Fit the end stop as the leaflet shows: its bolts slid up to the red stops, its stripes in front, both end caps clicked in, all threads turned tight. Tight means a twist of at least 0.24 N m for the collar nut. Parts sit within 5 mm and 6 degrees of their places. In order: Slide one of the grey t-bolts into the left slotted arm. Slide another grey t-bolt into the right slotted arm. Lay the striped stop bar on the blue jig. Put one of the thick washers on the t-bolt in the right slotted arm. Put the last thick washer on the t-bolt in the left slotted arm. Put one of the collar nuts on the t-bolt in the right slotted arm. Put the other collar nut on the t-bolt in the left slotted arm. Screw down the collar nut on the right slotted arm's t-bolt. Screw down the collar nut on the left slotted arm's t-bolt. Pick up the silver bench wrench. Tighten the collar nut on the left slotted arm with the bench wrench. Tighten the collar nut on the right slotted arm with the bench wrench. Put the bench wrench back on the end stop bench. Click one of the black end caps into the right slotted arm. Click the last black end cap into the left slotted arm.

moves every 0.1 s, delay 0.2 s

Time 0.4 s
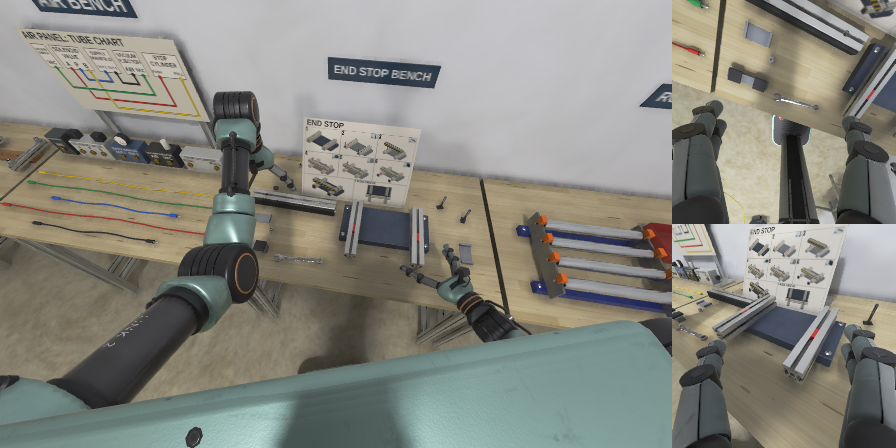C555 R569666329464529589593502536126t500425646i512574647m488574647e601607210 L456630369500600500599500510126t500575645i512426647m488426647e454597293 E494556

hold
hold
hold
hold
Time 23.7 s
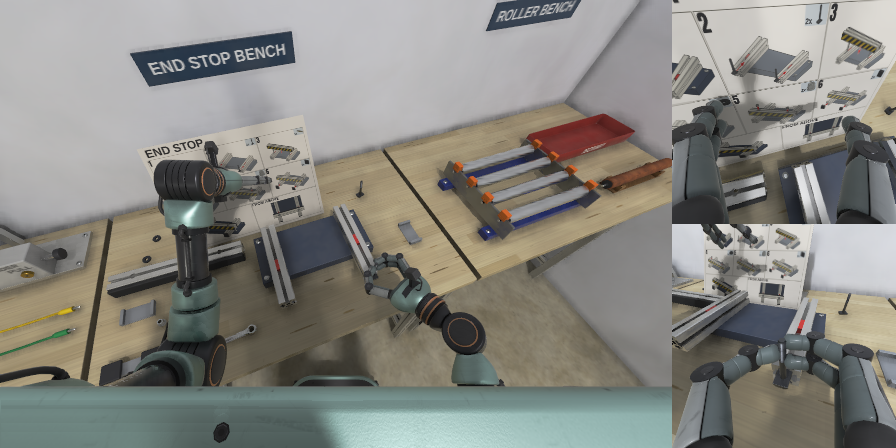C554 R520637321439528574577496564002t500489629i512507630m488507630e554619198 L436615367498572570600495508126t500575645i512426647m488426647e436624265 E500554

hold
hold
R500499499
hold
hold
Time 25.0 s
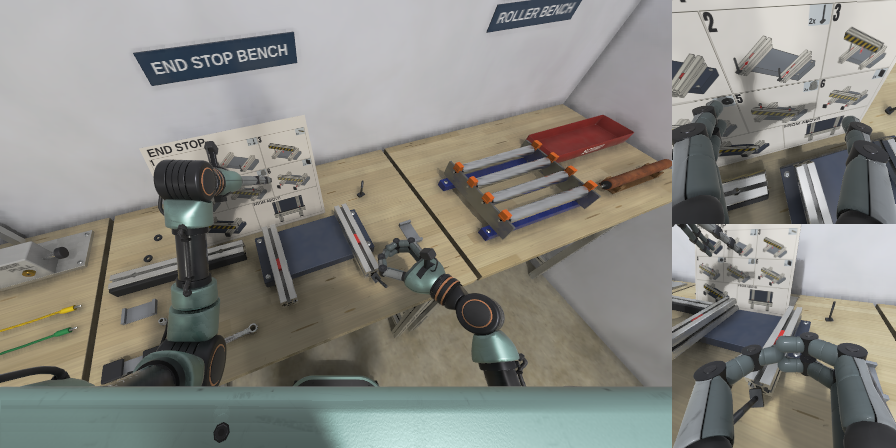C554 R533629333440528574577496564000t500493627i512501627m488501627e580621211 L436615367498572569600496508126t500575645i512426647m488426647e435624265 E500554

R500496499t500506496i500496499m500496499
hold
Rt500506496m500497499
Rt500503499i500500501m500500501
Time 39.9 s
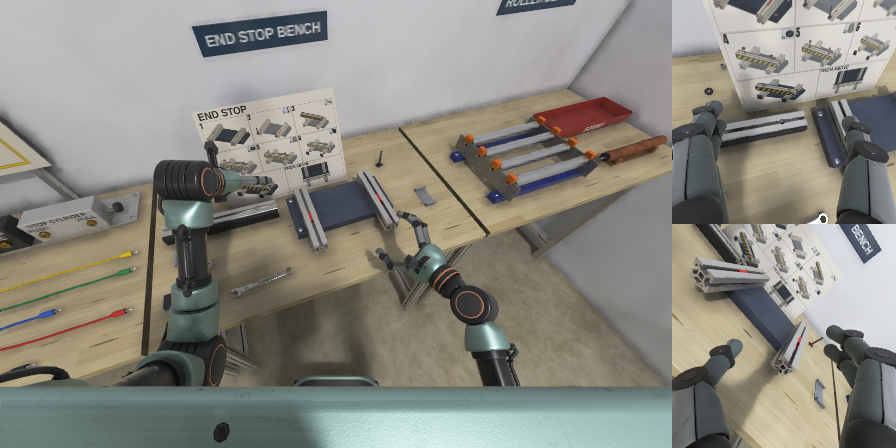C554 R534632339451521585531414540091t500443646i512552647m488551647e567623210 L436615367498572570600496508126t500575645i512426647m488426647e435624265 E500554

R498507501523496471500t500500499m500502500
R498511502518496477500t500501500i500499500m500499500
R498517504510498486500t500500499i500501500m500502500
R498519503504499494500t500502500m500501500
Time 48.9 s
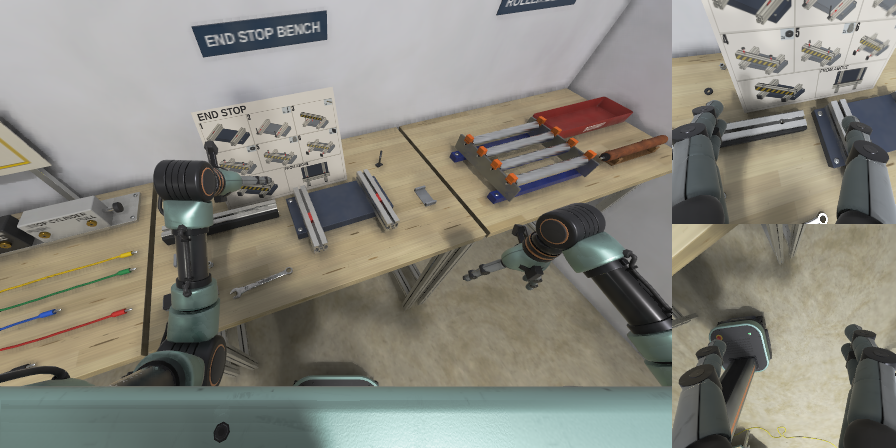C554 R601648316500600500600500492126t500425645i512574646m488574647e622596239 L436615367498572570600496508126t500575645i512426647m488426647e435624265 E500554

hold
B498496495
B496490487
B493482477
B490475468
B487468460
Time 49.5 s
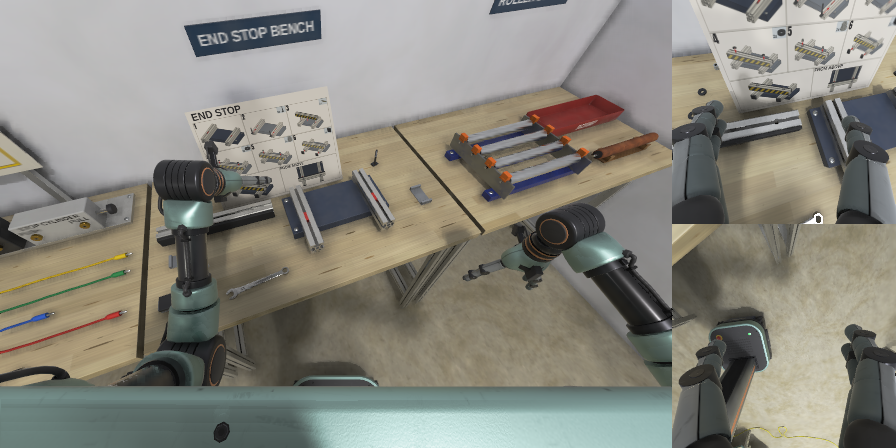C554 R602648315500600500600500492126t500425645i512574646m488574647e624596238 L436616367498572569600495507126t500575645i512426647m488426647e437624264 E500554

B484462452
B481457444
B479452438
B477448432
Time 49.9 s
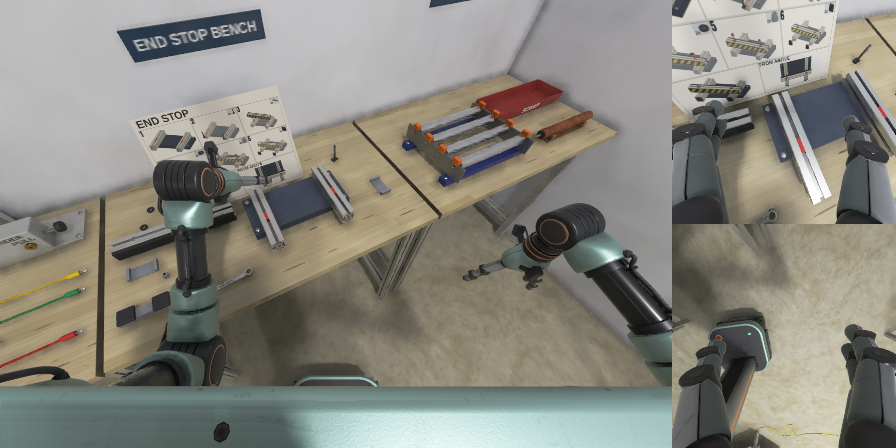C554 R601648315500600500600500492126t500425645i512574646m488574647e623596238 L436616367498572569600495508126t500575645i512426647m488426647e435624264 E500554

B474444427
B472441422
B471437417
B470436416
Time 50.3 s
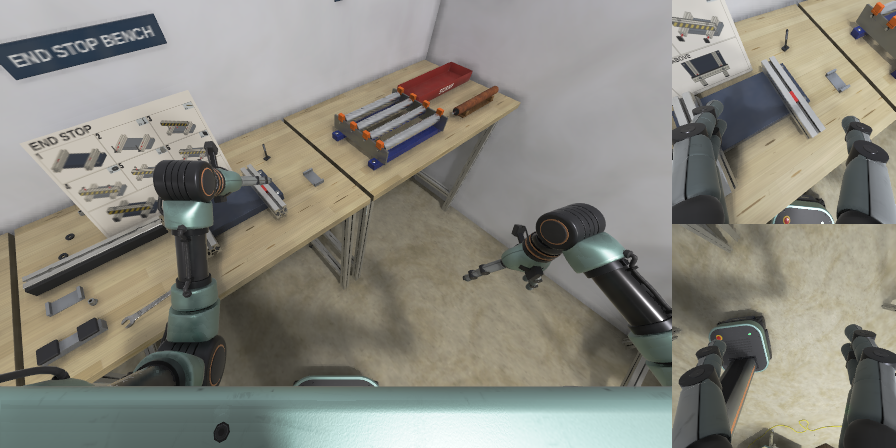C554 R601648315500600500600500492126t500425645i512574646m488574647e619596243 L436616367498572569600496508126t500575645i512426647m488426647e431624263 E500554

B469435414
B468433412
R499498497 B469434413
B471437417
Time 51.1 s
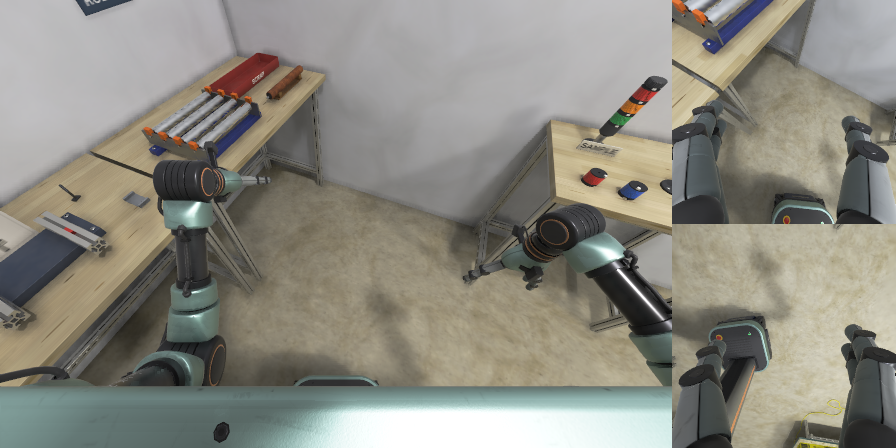C554 R601648315500600500600500492126t500425645i512574646m488574647e622596238 L436616367498572569600496508126t500575645i512426647m488426647e435624264 E500554

B478452437
B481458445
B485464453
B488470460
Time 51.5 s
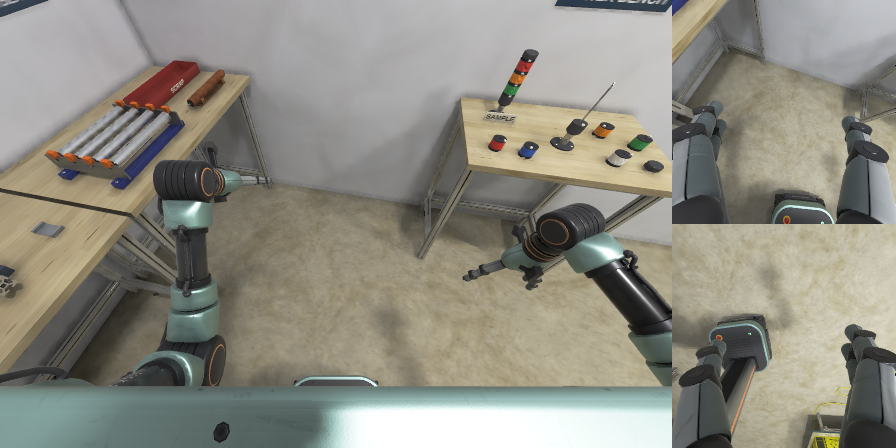C554 R600649316500600500600501492126t500425645i512574646m488574647e619596242 L435615367498572570600496508126t500575645i512426647m488426647e431624265 E500554

B491477470
B494484479
B496490488
B499496495
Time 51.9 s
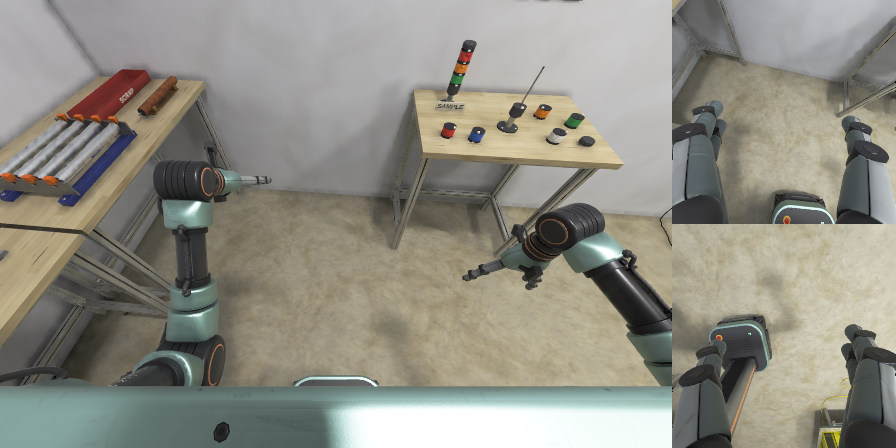C554 R600649316500600500600500492126t500425645i512574646m488574647e621597239 L435615367498572570600496508126t500575645i512426647m488426647e434624265 E500554

B501499496
B503497491
B505495485
B507492480
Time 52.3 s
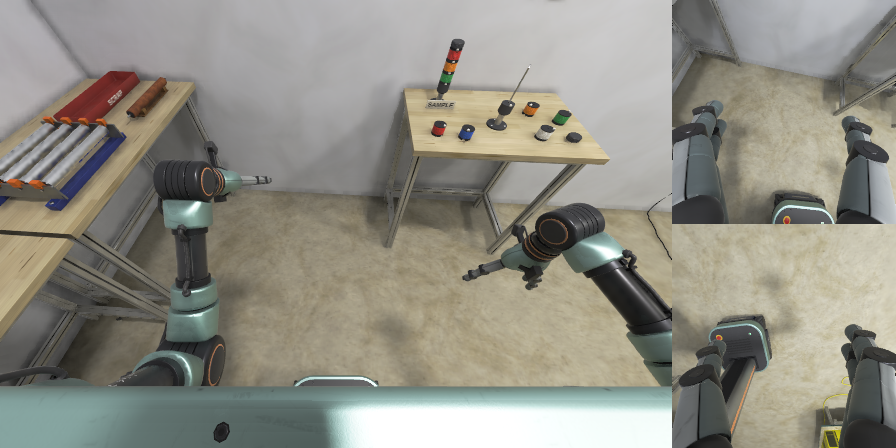C554 R601648316500600500600500492126t500425645i512574646m488574647e623597239 L436616367498572570600495508126t500575645i512426647m488426647e436624265 E500554

B508490475
B510487469
B512485463
B513484459
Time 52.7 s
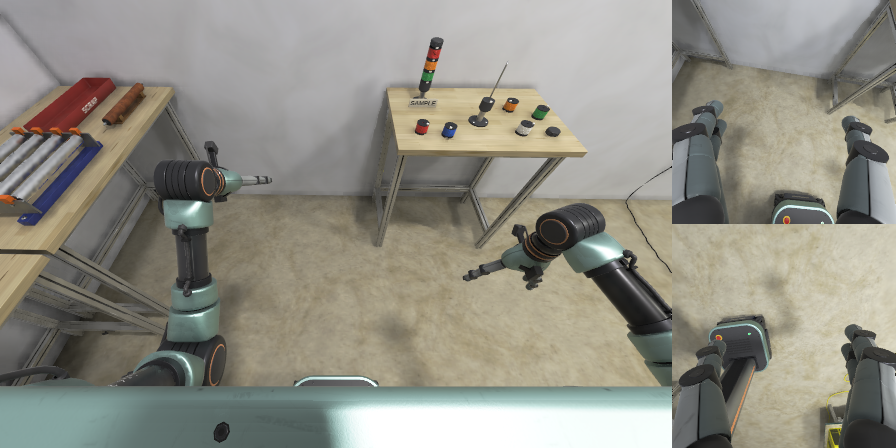C554 R601648316500600500600500492126t500425645i512574646m488574647e621596240 L436615367498572570600495508126t500575645i512426647m488426647e434624264 E500554

B514482454
B516480449
B517478445
B518477441
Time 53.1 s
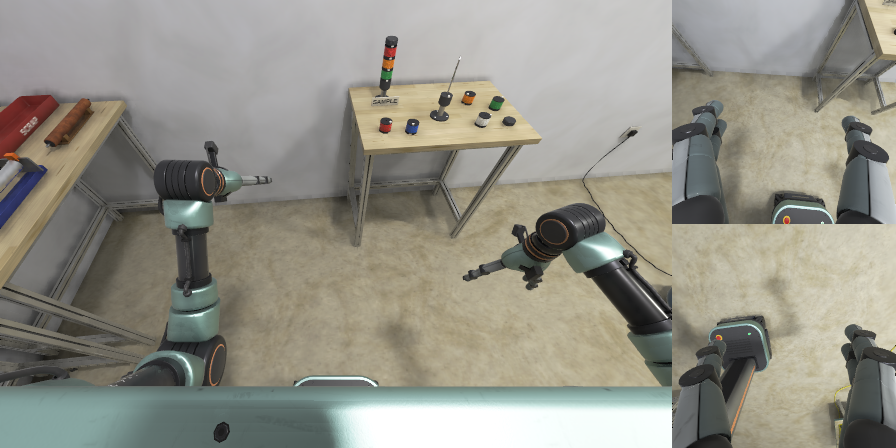C554 R601648316500600500600500492126t500425645i512574646m488574647e623596239 L436615367498572570600495508126t500575645i512426647m488426647e436624265 E500554

B519475436
B520473432
B521472429
B523470426
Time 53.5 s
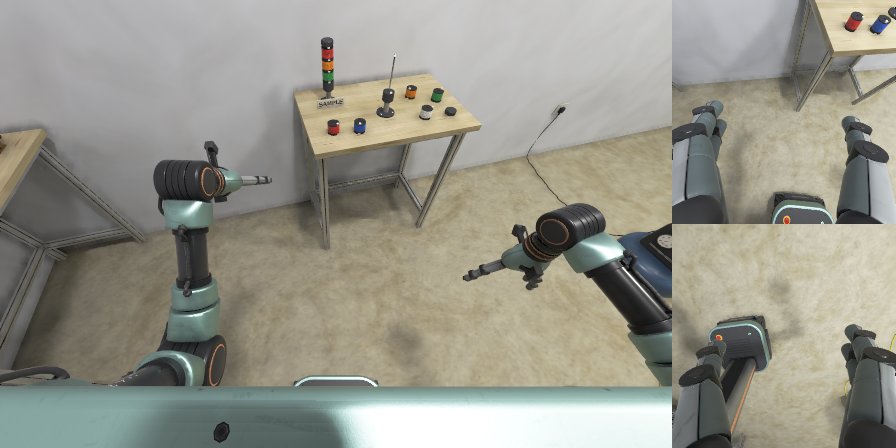C554 R601648315500600500600500492126t500425645i512574646m488574647e623596239 L436615367498572569600495508126t500575645i512426647m488426647e436624265 E500554

B524469422
B524468420
B524467416
B525465414
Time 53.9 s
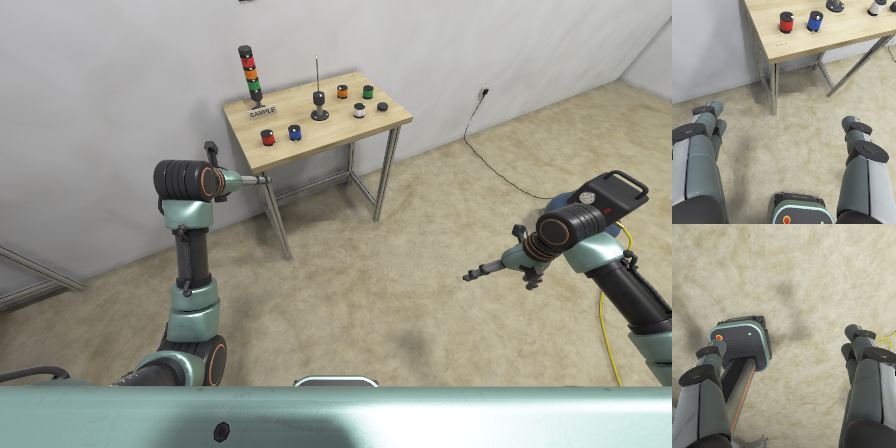C554 R601648315500600500600500492126t500425645i512574646m488574647e620596241 L436616367498572569600495508126t500575645i512426647m488426647e433624261 E500554

B525465414
B526464411
B526465411
B527464409
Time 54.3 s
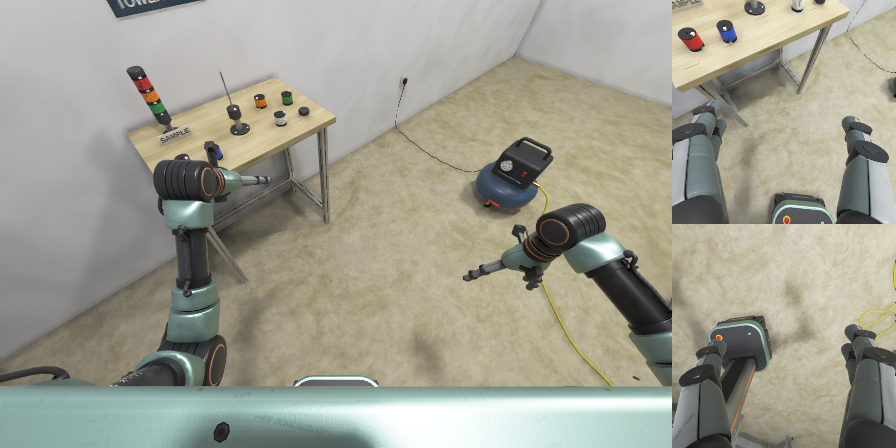C554 R601648315500600500600500492126t500425645i512574646m488574647e620596241 L436615367498572569600496508126t500575645i512426647m488426647e432624261 E500554

B527464410
B527462408
B527463408
B526464411
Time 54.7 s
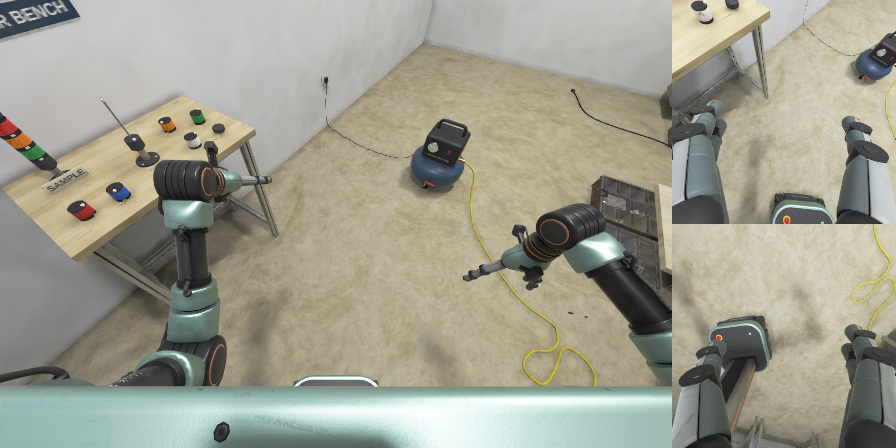C554 R601648315500600500600500492126t500425645i512574646m488574647e623596238 L436616367498572569600495508126t500575645i512426647m488426647e436624265 E500554

B527464410
B526464412
B526465412
B525465414
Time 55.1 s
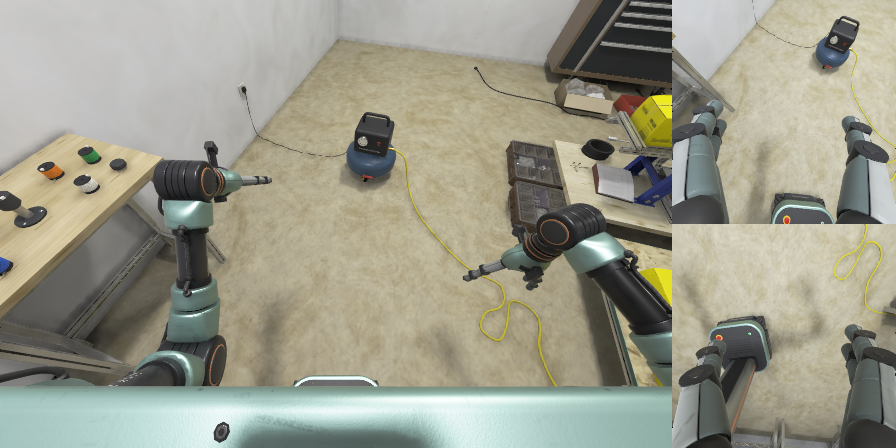C554 R601648315500600500600500492126t500425645i512574646m488574647e620596241 L436615367498572569600496508126t500575645i512426647m488426647e432624261 E500554

B525466416
B524467418
B523469421
B522471426
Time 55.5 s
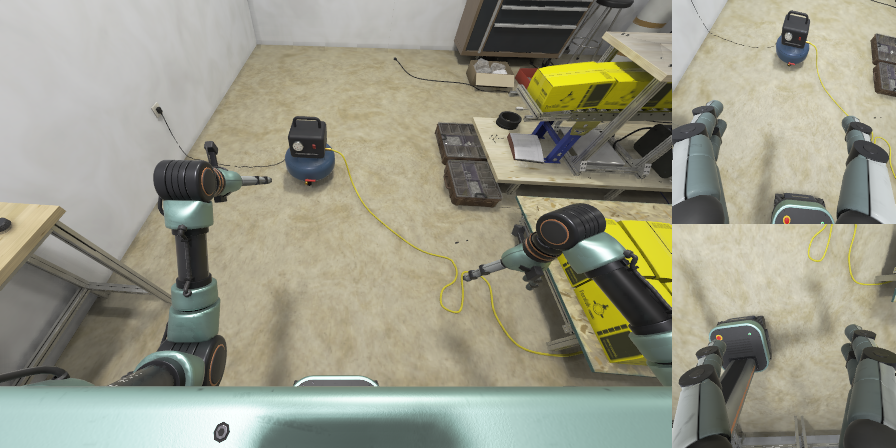C554 R601648315500600500600500492126t500425645i512574646m488574647e622596238 L436615367498572569600496508126t500575645i512426647m488426647e435624265 E500554

B522471428
B521473432
B520474434
B518476439
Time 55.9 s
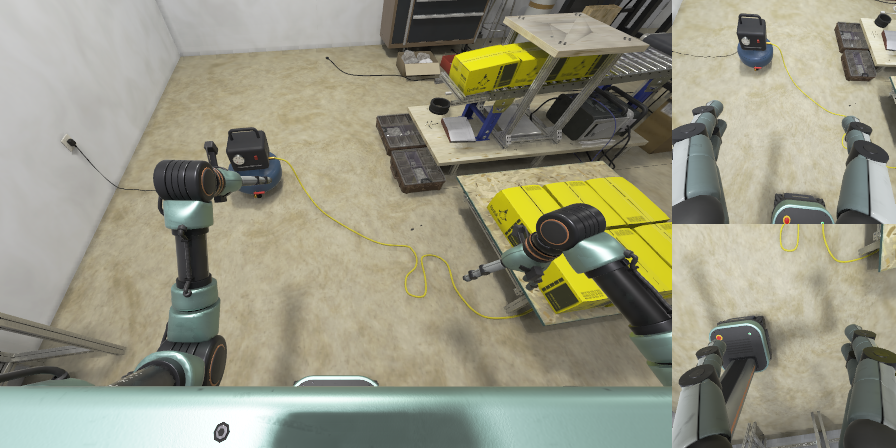C554 R601648315500600500600500492126t500425645i512574646m488574647e623596239 L436615367498572569600496508126t500575645i512426647m488426647e435624265 E500554

B517478445
B516480449
B514482453
B513484457
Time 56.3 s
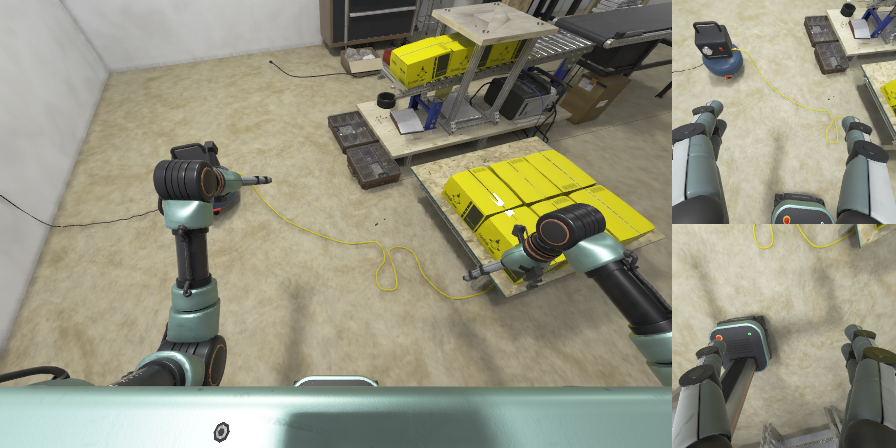C554 R601649315500600500600500492126t500425645i512574646m488574647e621596240 L436615367498572569600496508126t500575645i512426647m488426647e433624263 E500554

B512486462
B510487468
B508489474
B507492478
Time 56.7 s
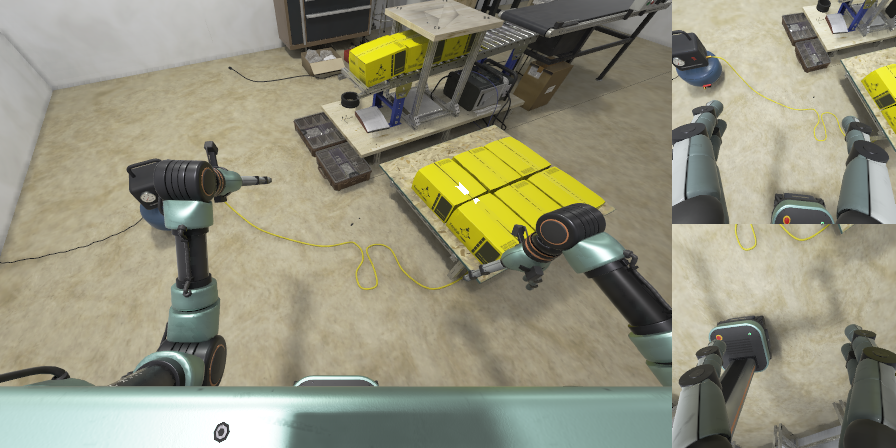C554 R601649315500600500600500492126t500425645i512574646m488574647e621596239 L436615367498572569600496508126t500575645i512426647m488426647e434624264 E500554

B506494483
B503496489
hold
hold
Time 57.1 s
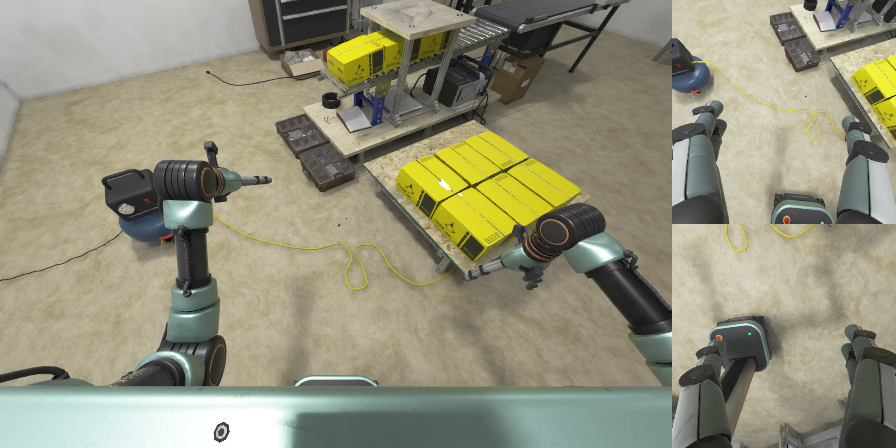C554 R601649315500600500600500492126t500425645i512574646m488574647e622596239 L436615367498572569600496508126t500575645i512426647m488426647e435624264 E500554

hold
hold
hold
hold
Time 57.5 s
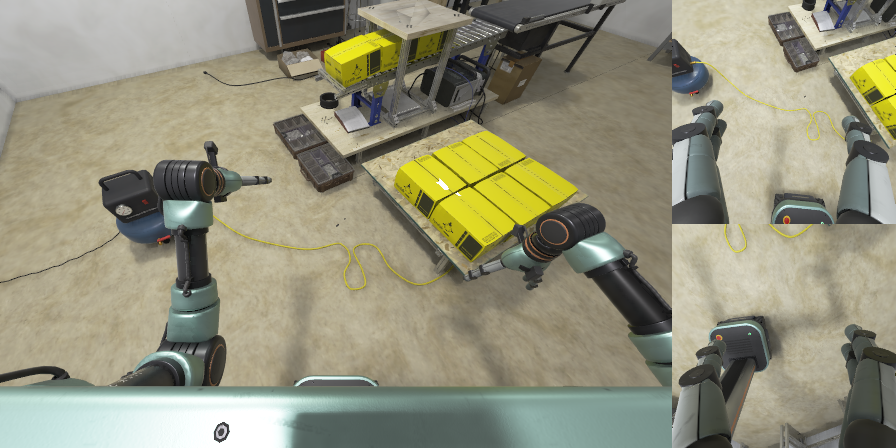C554 R601648316500600500600500492126t500425645i512574646m488574647e622596239 L436615367498572570600496508126t500575645i512426647m488426647e435624265 E500554

hold
hold
hold
hold
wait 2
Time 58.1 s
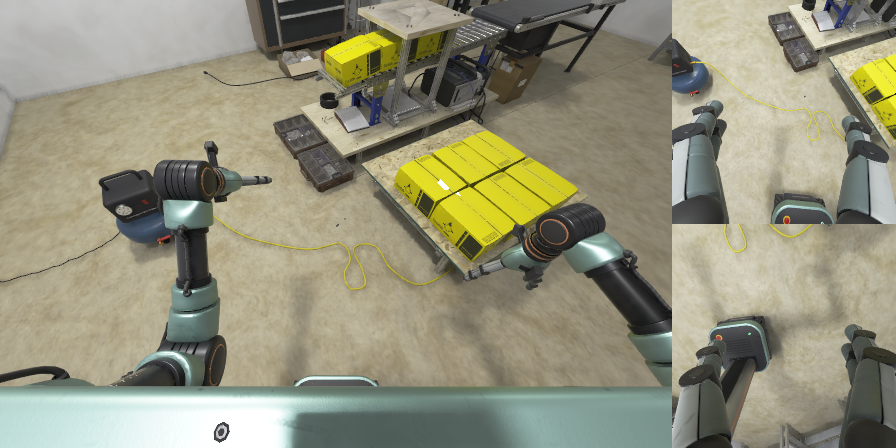C554 R601648315500600500600500492126t500425645i512574646m488574647e622596239 L436615367498572570600496508126t500575645i512426647m488426647e435624265 E500554

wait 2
B500500499
B500500495
B500500489
B500500484
B500500479
B500500474
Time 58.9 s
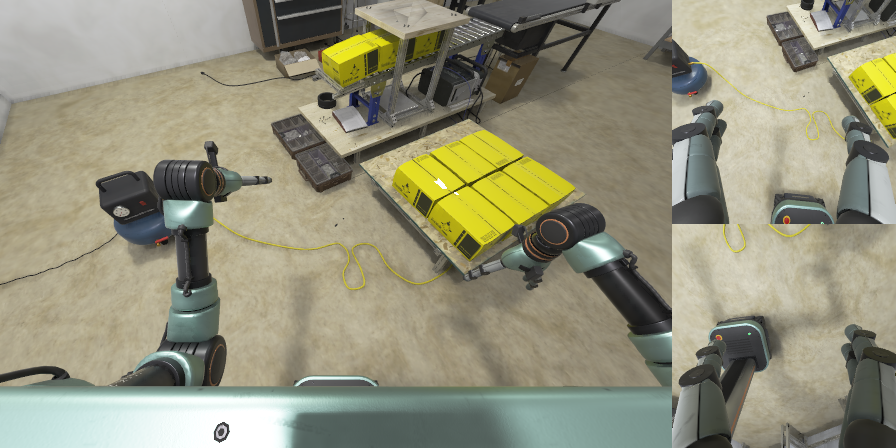C554 R601648315500600500600500492126t500425645i512574646m488574647e623596238 L436615367498572570600496508126t500575645i512426647m488426647e436624265 E500554

B500500468
B500500463
B500500458
B500500453
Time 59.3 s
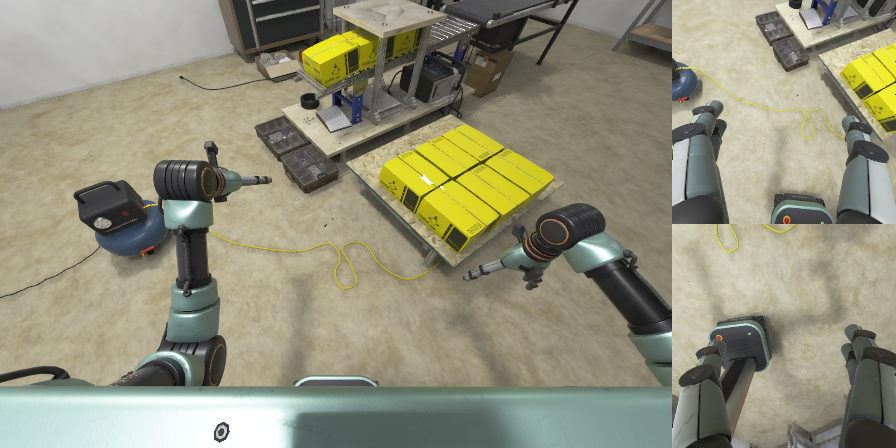C554 R601648315500600500600500492126t500425645i512574646m488574647e623596237 L436615367498572570600496508126t500575645i512426647m488426647e436624266 E500554

B500500448
B500500445
B500500440
B500500436
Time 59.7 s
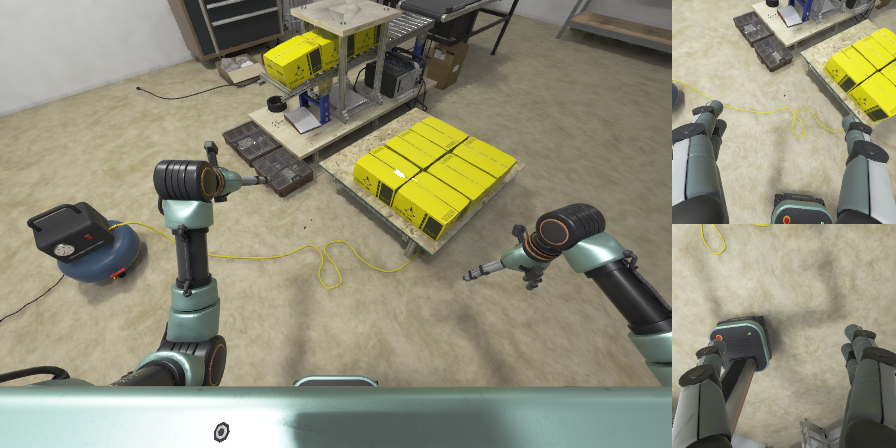C554 R601648315500600500600500492126t500425645i512574646m488574647e622596239 L436615367498572570600496508126t500575645i512426647m488426647e435624265 E500554

B500500433
B500500429
B500500427
B500500422
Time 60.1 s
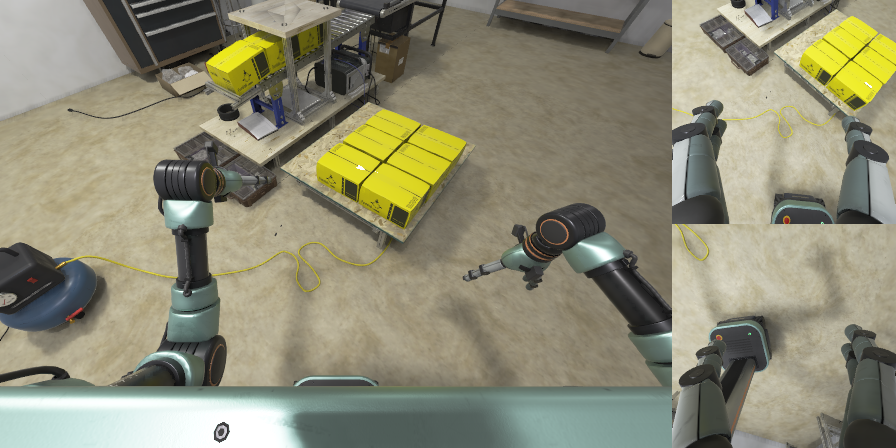C554 R601648315500600500600500492126t500425645i512574646m488574647e622596239 L436615367498572569600496508126t500575645i512426647m488426647e435624265 E500554

B500500421
B500500417
B500500414
B500500412
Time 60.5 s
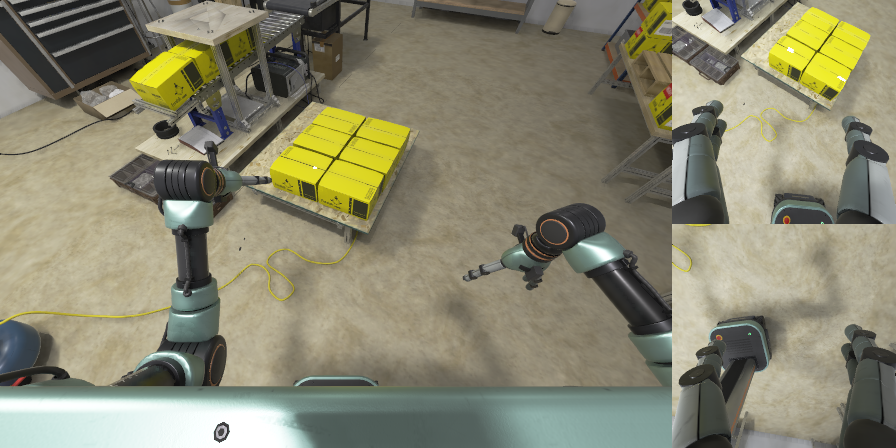C554 R601648315500600500600500492126t500425645i512574646m488574647e623596235 L436615367498572569600496508126t500575645i512426647m488426647e437624267 E500554

B500500412
B500500412
B500500410
B500500409
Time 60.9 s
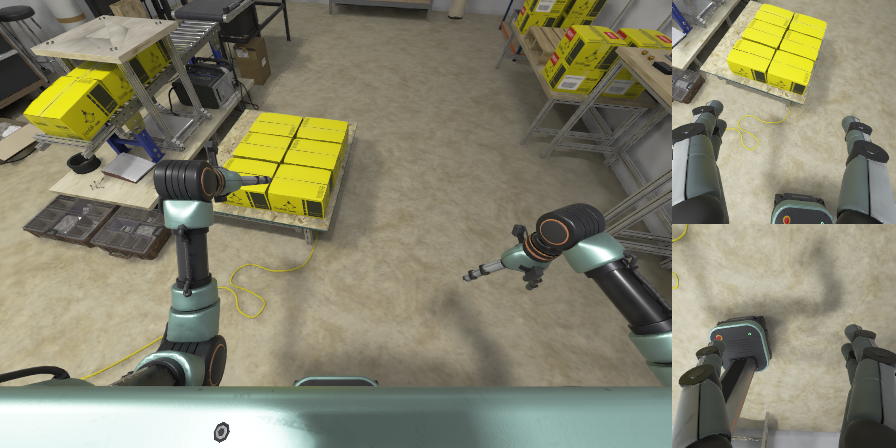C554 R601648315500600500600500492126t500425645i512574646m488574647e622596239 L436615367498572569600496508126t500575645i512426647m488426647e435624265 E500554

B500500409
B500500409
B500500408
B500500409
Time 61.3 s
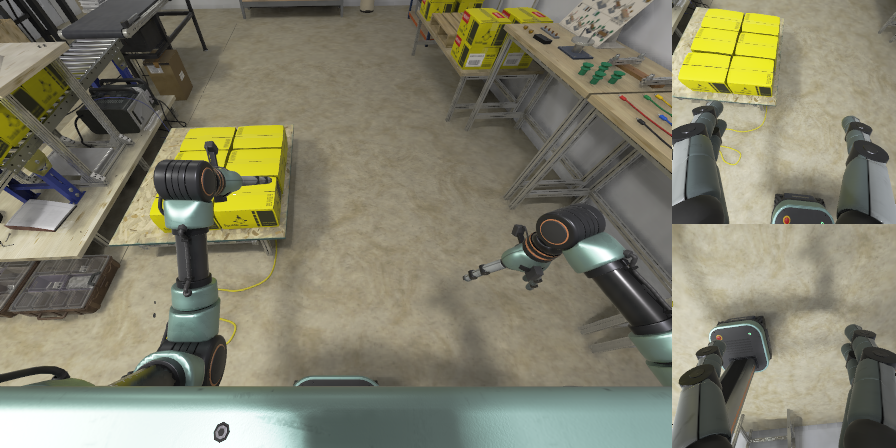C554 R601648315500600500600500492126t500425645i512574646m488574647e623596234 L436615367498572569600496508126t500575645i512426647m488426647e437624267 E500554

B500500412
B500500411
B500500415
B500500417
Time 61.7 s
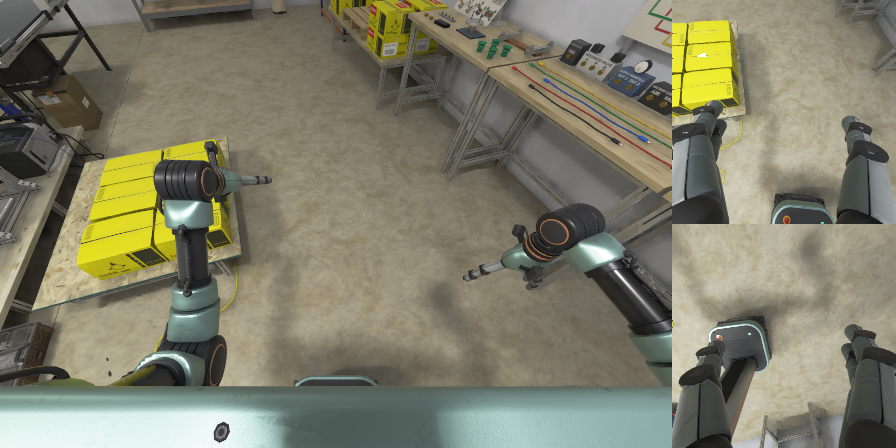C554 R601648315500600500600500492126t500425645i512574646m488574647e623596235 L436615367498572569600496508126t500575645i512426647m488426647e437624267 E500554

B500500419
B500500420
B500500425
B500500427
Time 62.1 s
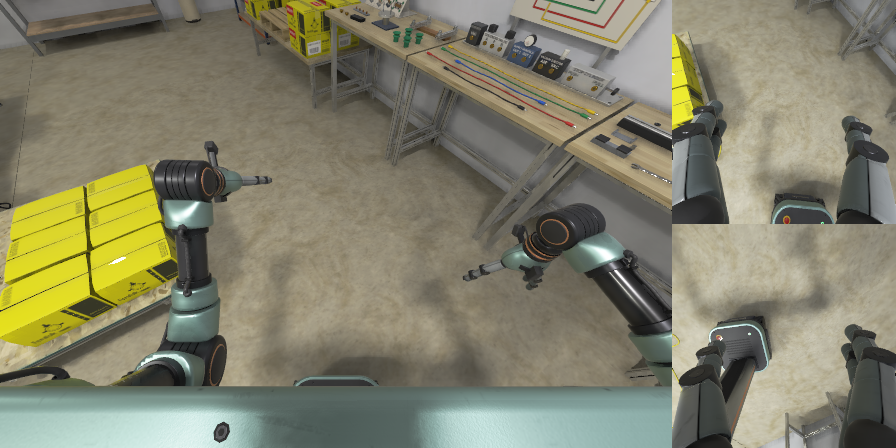C554 R601648315500600500600500492126t500425645i512574646m488574647e623596235 L436615367498572569600496508126t500575645i512426647m488426647e436624267 E500554

B500500430
B500500435
B500500439
B500500441
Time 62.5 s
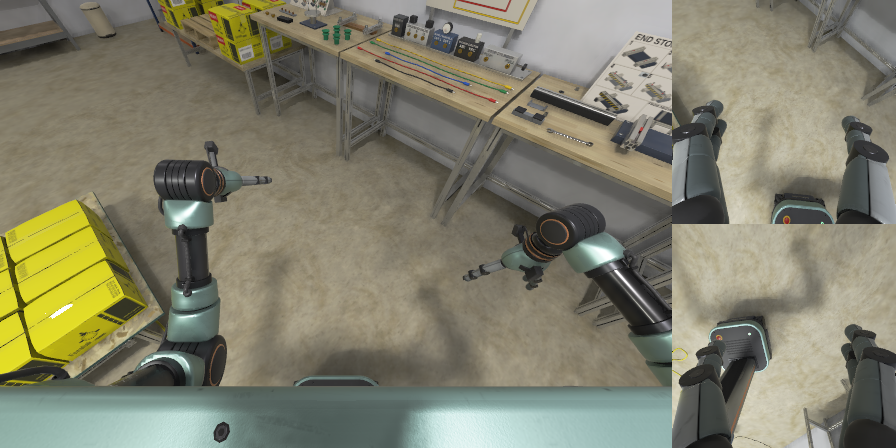C554 R601648315500600500600500492126t500425645i512574646m488574647e622596239 L436615367498572569600496508126t500575645i512426647m488426647e435624265 E500554

B500500446
B500500450
B500500456
B500500461
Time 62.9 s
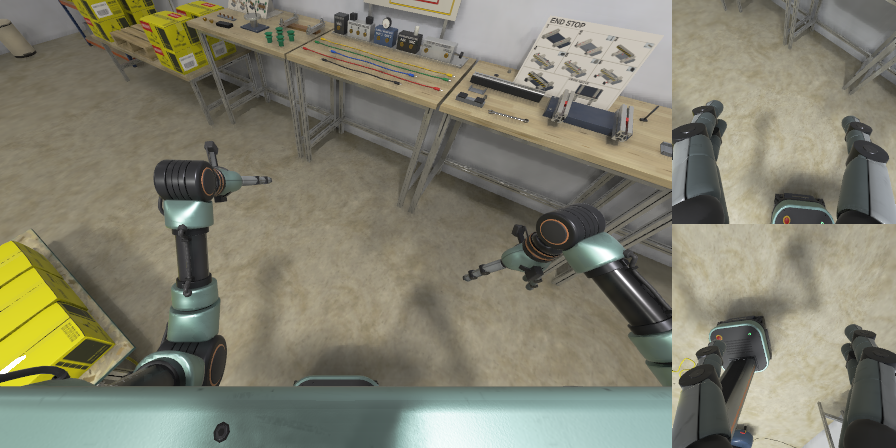C554 R601648315500600500600500492126t500425645i512574646m488574647e623596237 L436615367498572569600496508126t500575645i512426647m488426647e436624266 E500554

B500500465
B500500470
B500500476
B500500481
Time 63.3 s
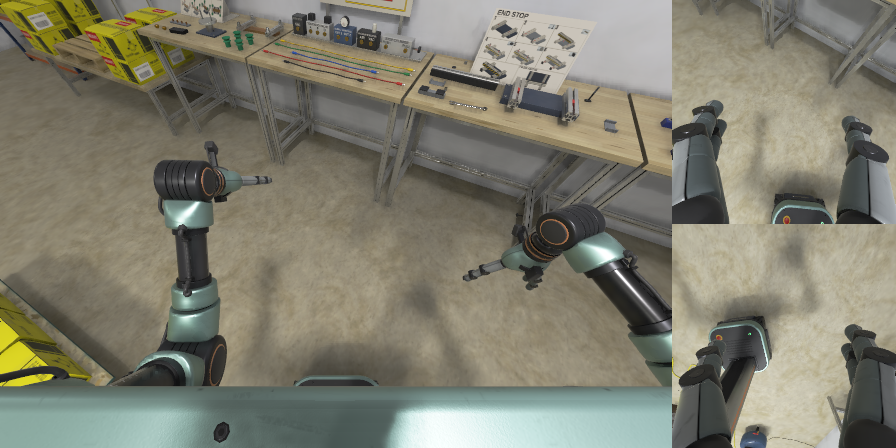C554 R601648315500600500600500492126t500425645i512574646m488574647e622596238 L436615367498572570600496508126t500575645i512426647m488426647e436624266 E500554

B500500487
B500500492
hold
hold
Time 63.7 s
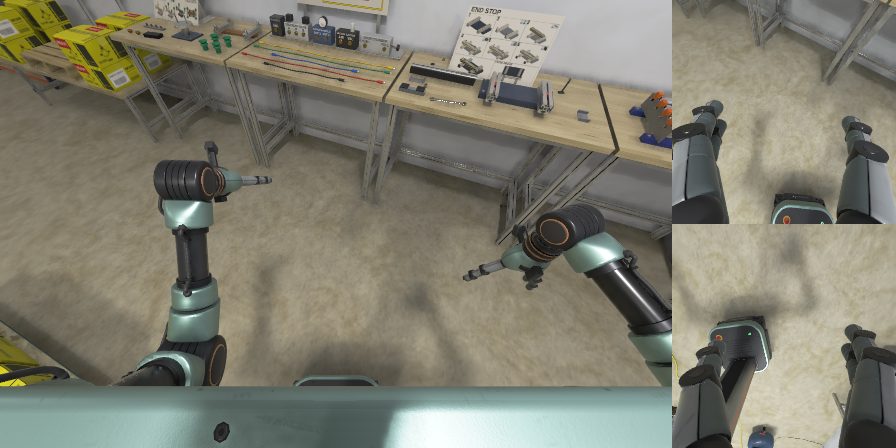C554 R601648315500600500600500492126t500425645i512574646m488574647e622596239 L436615367498572570600496508126t500575645i512426647m488426647e435624265 E500554

hold
hold
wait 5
B503498499
B508494498
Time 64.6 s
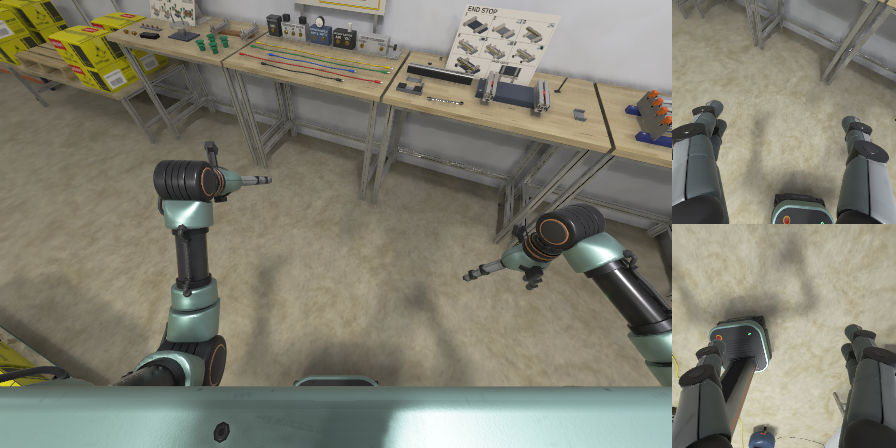C554 R601648315500600500600500492126t500425645i512574646m488574647e622596239 L436615367498572570600496508126t500575645i512426647m488426647e435624265 E500554

B513490498
B518486497
B523482496
B528478496
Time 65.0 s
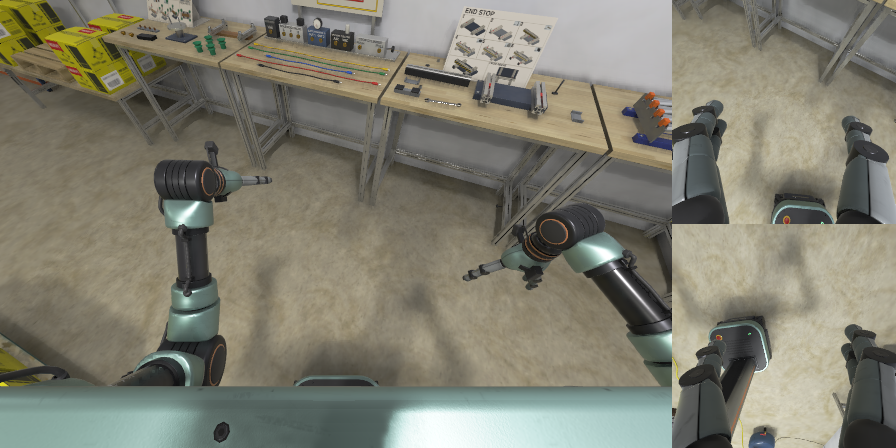C554 R601648316500600500600500492126t500425645i512574646m488574647e623597240 L436615368498572570600495508126t500575645i512426647m488426647e436624266 E500554

B533475495
B537471494
B541468494
B546465493
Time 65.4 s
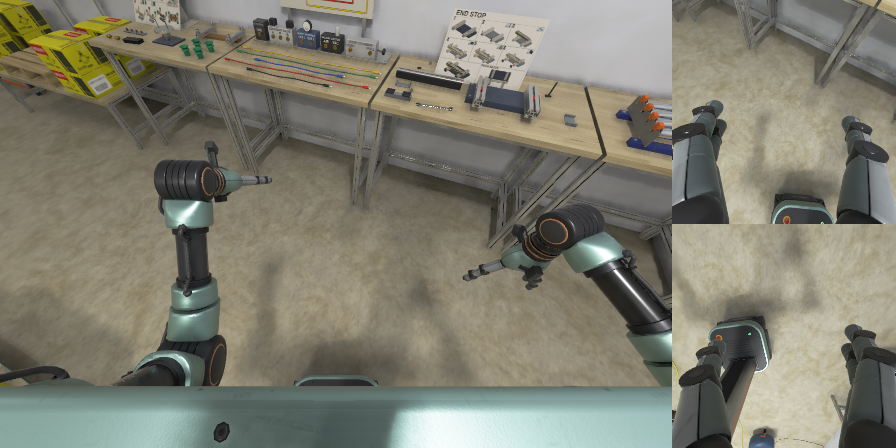C554 R601648316500600500600500492126t500425645i512574646m488574647e621597237 L436615368498572570600495508126t500575645i512426647m488426647e434624263 E500554

B548463492
B552459492
B554457492
B557456491
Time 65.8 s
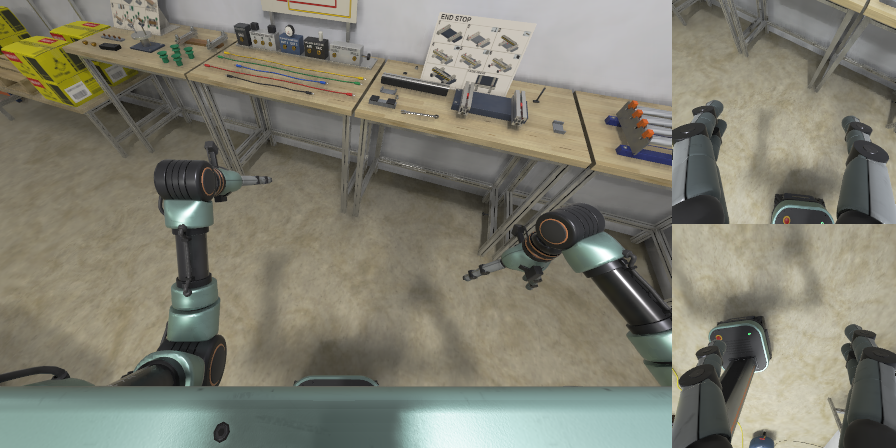C554 R601648316500600500600500492126t500425645i512574646m488574647e623597239 L436615368498572570600495508126t500575645i512426647m488426647e436624265 E500554

B557455491
B560453491
B560454491
B560454490
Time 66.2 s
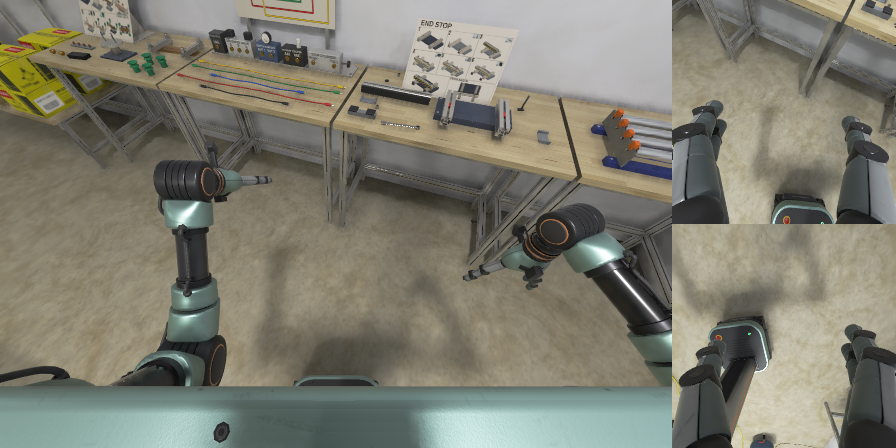C554 R601648316500600500600500492126t500425645i512574646m488574647e620596236 L436615367498572570600496508126t500575645i512426647m488426647e433624262 E500554

B561453490
B561452490
B560453491
B557455491
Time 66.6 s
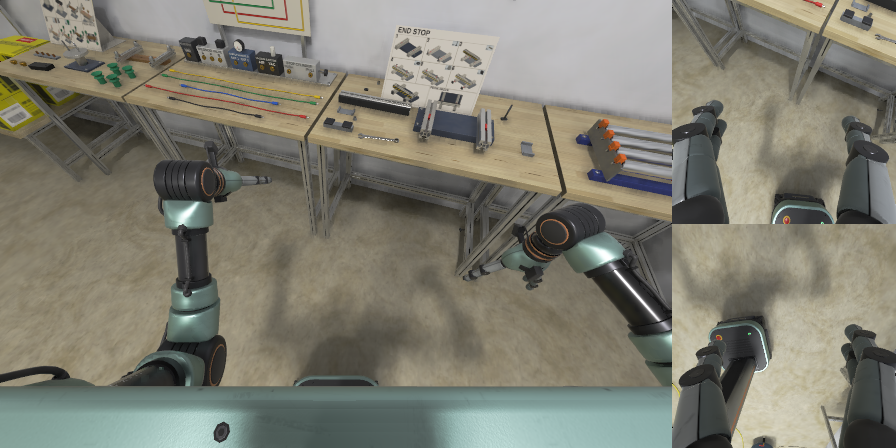C554 R601648315500600500600500492126t500425645i512574646m488574647e620596236 L436615367498572570600496508126t500575645i512426647m488426647e433624262 E500554

B555457491
B552459492
B551460492
B548463493
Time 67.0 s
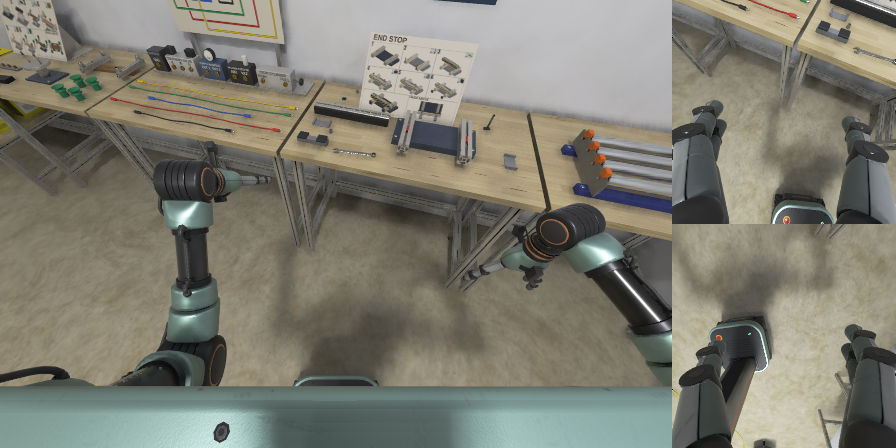C554 R601648315500600500600500492126t500425645i512574646m488574647e620596236 L436615367498572570600496508126t500575645i512426647m488426647e433624262 E500554

B544466493
B542468494
B537472494
B531476495
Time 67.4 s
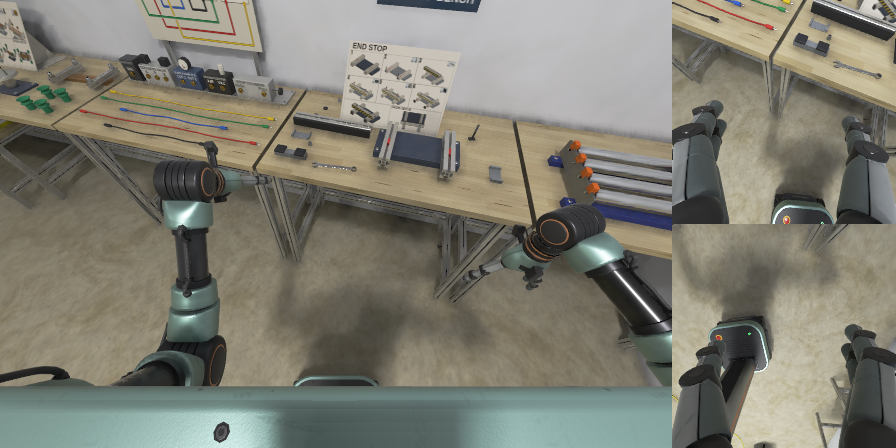C554 R601649315500600500600500492126t500425645i512574646m488574647e622596238 L436615367498572569600496508126t500575645i512426647m488426647e435624265 E500554

B527479496
B522483497
B517487497
B512491498
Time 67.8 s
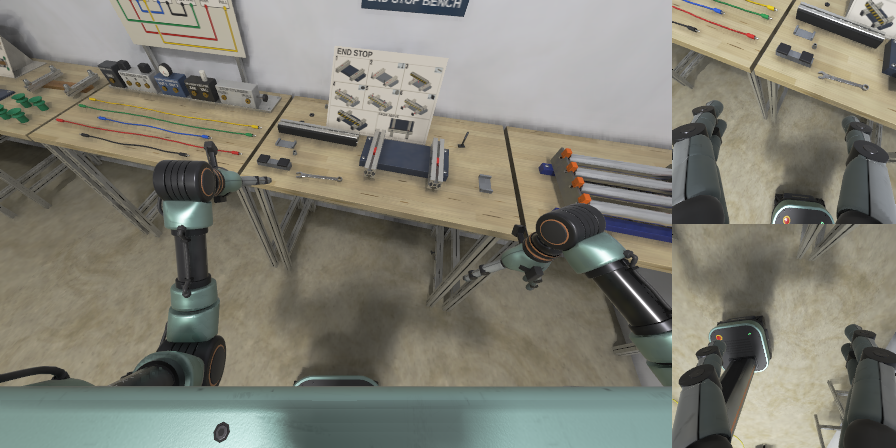C554 R601649315500600500600500492126t500425645i512574646m488574647e622596238 L435615367498572569600496508126t500575645i512426647m488426647e434624264 E500554

B507495499
hold
hold
hold
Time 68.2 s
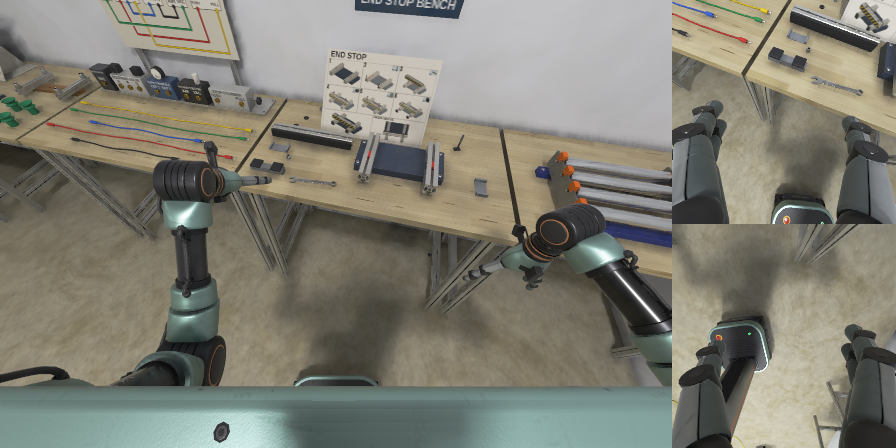C554 R601649315500600500600500492126t500425645i512574646m488574647e622596238 L435615367498572569600496508126t500575645i512426647m488426647e434624264 E500554

hold
hold
hold
hold
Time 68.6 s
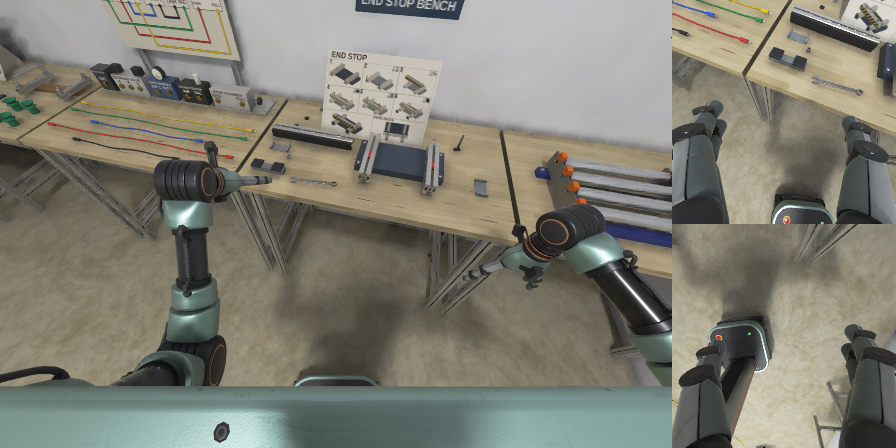C554 R601648316500600500600500492126t500425645i512574646m488574647e622596239 L436615367498572570600496508126t500575645i512426647m488426647e435624265 E500554

hold
hold
hold
hold
